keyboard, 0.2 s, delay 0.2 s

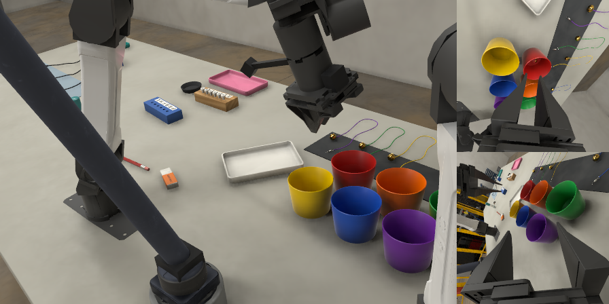R 253 384 440, -34 34 88, 78 62 6, 75. L 102 361 675, 32 95 5, 75 -29 60, 20. Camera 500, -6 51 86, 99 12 0

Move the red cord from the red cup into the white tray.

L> d16 f10 k5 q11 j2
